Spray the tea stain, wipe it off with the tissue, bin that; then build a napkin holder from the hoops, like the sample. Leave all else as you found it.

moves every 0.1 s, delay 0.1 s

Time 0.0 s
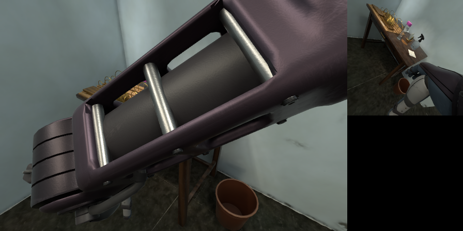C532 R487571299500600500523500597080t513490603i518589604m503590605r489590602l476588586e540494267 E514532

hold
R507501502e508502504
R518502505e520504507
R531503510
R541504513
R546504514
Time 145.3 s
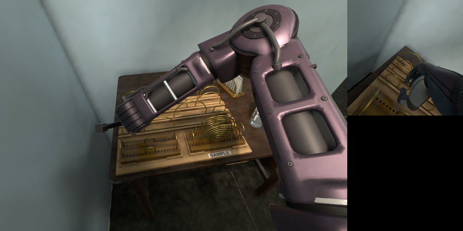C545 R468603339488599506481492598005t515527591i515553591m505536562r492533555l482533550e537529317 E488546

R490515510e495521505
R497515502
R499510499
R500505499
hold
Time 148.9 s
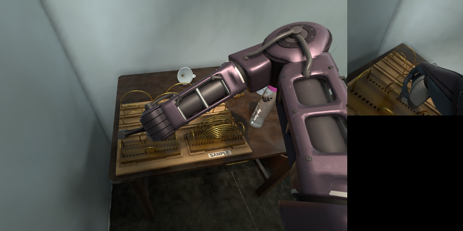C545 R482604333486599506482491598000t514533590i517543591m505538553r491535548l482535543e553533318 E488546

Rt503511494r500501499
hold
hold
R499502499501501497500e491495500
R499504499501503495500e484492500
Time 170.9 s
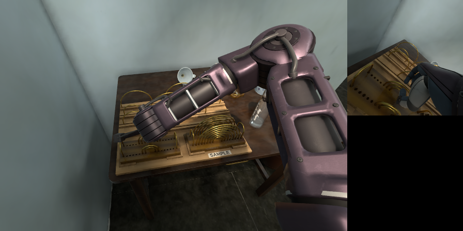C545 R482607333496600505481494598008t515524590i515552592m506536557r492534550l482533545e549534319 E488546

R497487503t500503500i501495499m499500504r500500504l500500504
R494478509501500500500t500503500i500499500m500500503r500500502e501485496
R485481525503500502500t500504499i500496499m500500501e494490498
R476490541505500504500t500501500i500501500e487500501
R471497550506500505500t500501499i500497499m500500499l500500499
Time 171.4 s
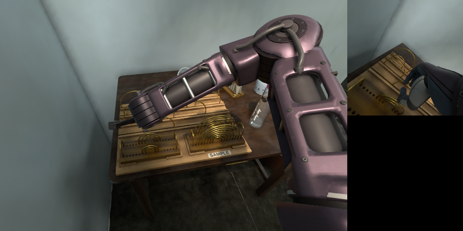C545 R478601340494600508481491598002t515528590i515549591m505536562r492534555l482533550e548531318 E488546

R470498552506500505500t500499501i500502501m500501500l501500500
R471498551506500505500
R472499549506500505500m500500501e475516503
R480507536505500503500e479515502
R488514520503500502500
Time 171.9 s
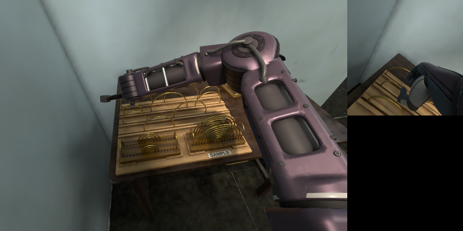C545 R463600366486598516482481597003t515528590i515551592m505537562r492534555l483533550e537537319 E488546

R495515508
R498511502
hold
R500502499
hold
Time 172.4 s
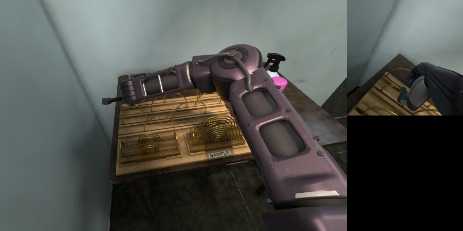C545 R461606370485597518482480596003t515528590i515551592m505536563r492534555l483533550e533543320 E488546

hold
R499500499
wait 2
R500504499
R500508500501500501500
R500508500e503513502
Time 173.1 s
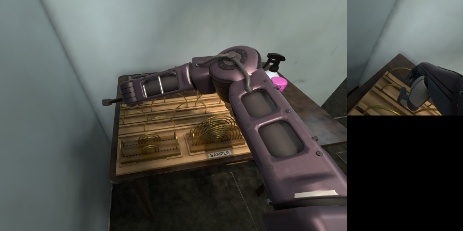C545 R461607370485597518482479596003t515528590i515551592m505536563r492534555l483533550e533544320 E488546

R500504499e504513502
R500502499
hold
hold
Rt500505500i500495500
hold
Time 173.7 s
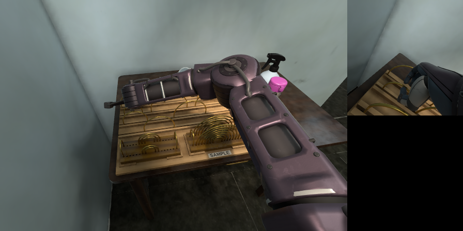C545 R462609370484597519482479596003t515528590i515551592m505536563r492534555l483533550e534548321 E488546

Rt500505500i501494500
Rt500504500i501494499
R499500499t500501500i500499500
Rt500502498i500496497m500500499
Rt501507495i501492495m500500497r500500498l500500498
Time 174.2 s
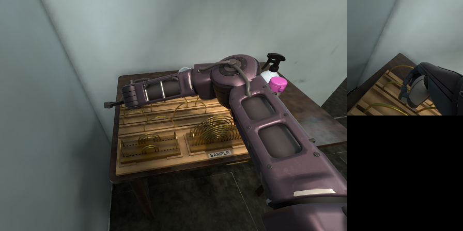C545 R462609370484597519482479596000t515532591i516545593m505536563r492534555l483533550e534548321 E488546

Rt502510493i503489492
Ri502490494m500500497r500500497
Rt501510494i502490494m500500497l500500498
Ri502491495r500500498
Rm500500497r500500498l500500498
Rt502511494r500500498l500500498
R500498499
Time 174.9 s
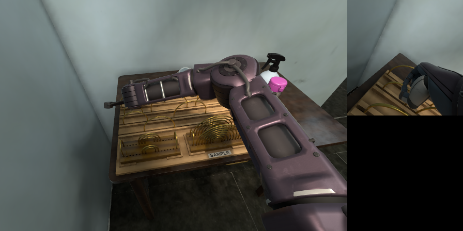C545 R461609370484597519482479596000t514533590i516544591m506537557r492534551l482533546e534548321 E488546

R500495499m500500498r500500498l500501498
R500483499
R499470499
R500455498m500501498r499501498l500501499e505471496
R502448495e505467495
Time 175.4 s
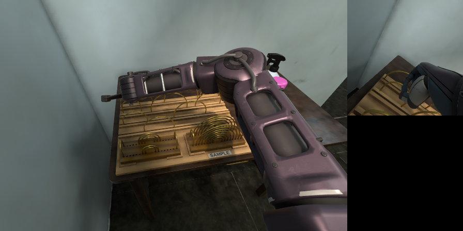C545 R462601370484597519482479596000t515533590i516544591m506537554r492534549l482534544e535545321 E488546

R508454481e515469494
R515469466e523474494
R521484454e527480494
R523496449r500501499l500500499e526486494
R524502446e522484492
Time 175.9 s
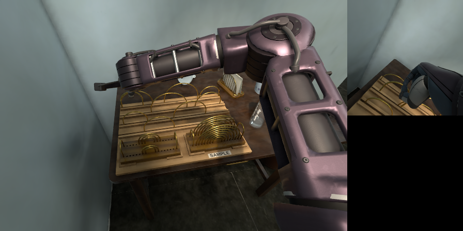C545 R468584356484597519482478596000t515533590i516544591m506538553r491535548l482535543e544530318 E488546

R524503446e514473488
R525503445e506464483
R524506447e501467484
R520519456e491480490
R514533469e485501502
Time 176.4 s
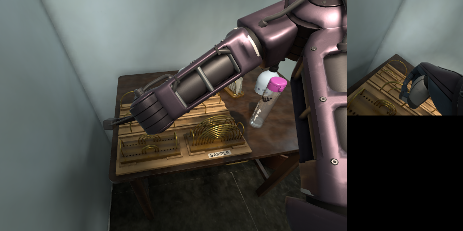C545 R481586329483597520482478596000t515533590i516544591m506538553r491536547l481535542e551517312 E488546

R507537483e484517510
R502531493e488521512
R500519498
R499511499
hold
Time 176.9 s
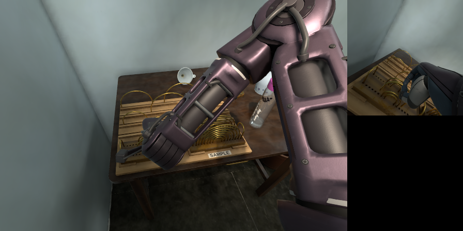C545 R484600323484597519482478596000t515533590i516544591m506538553r491536547l481535542e545522315 E488546

R499502500
hold
hold
hold
R499503498501500497500e491498499
R499506498502500495500e482496498
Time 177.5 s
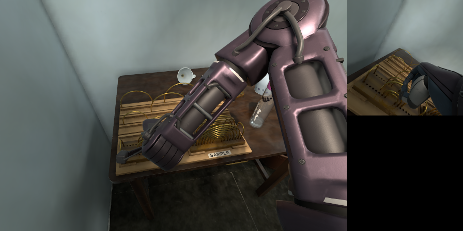C545 R484601323484597519482479596000t515533590i516544591m506538553r491536547l481535542e544523315 E488546

R498506499e483494497
R499505499501500499500e489496498
R500504499
R500503499
hold
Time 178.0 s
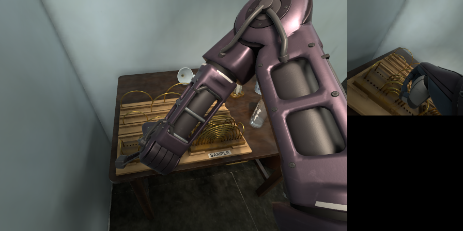C545 R484604323488597521481477596000t515533590i516544591m506538553r491536547l481535542e538522315 E488546

hold
hold
R499503499
R499506500
R499506500
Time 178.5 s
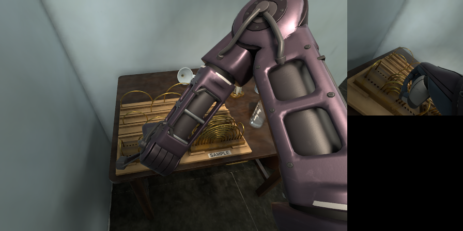C545 R484606323488597521481477596000t515533590i516544591m506538553r491536547l481535542e538523315 E488546

R499505499t502509495i501493497
Rt501503498i501498499
Rt500499500i500501500
Rt500497500i500503500
Rt500494500i499505500
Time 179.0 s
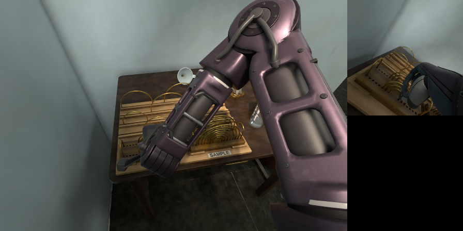C545 R484607323488597521481477596000t515533590i516545591m506538553r491536547l481535542e537525316 E488546

Rt500493501i499508500m500499504r500500503l500499503
Rm500499506r500499503
Rt500498500i499503500m500499507r500498506l501499505
R500497500t500498500i500502500m500500505r500500504l501499502
R500486500m500500504r500500503l500500501
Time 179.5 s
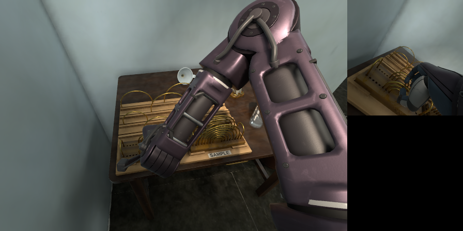C545 R484607323488597521481477596006t515526590i515553591m506536559r491534551l482534546e537525316 E488546

R502475503r500500502l500500501e512478490
R513476516r500500502l500500502e528478489
R525483530498500500500e546487490
R533491540r500500502e561506495
R535496543498500500500l500500501e565523497
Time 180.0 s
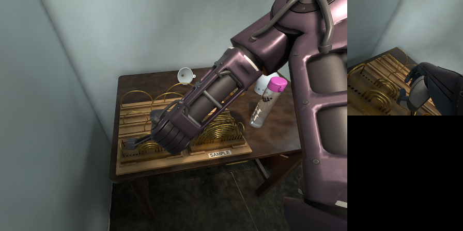C545 R491598332488597519481479596008t515525590i515554591m506536562r492534554l482533549e549517312 E488546

R535499544498500500500e562532495
R535499543497500500500e553531491
R535499543l501500501e545532490
R535498544498500500500e536529490
R535499544498500500500e526521491
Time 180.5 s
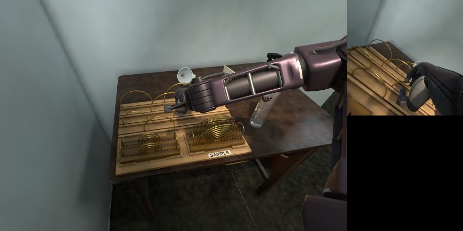C545 R509597354488598515481483597008t515524590i515554591m506536562r492534556l482533550e577531309 E488546

R535499544498500500500e518516493
R535498543498500500500e510510496
R535498543498500500500
R535499543498500500500
R535498544e496510505
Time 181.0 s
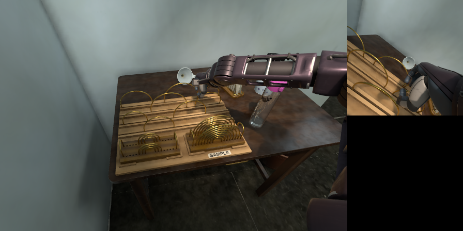C545 R527597377487599510482488598008t515524590i515554591m506536562r492534556l482533550e585538306 E488546

R534498543499500500500e491514510
R533500541498500500500
R524507530
R513514516
R504514505
